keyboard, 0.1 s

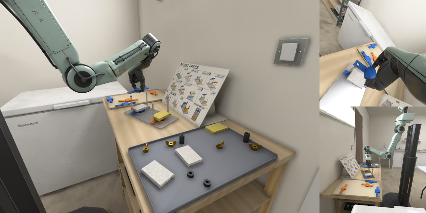R -126 221 843, 7 99 8, -73 0 68, 26, tips 20 25 149, 19 86 150, 8 54 75, -13 52 68. Base. Camera 373, -1 37 93, 100 2 0

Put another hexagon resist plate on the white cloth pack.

> f3 x15
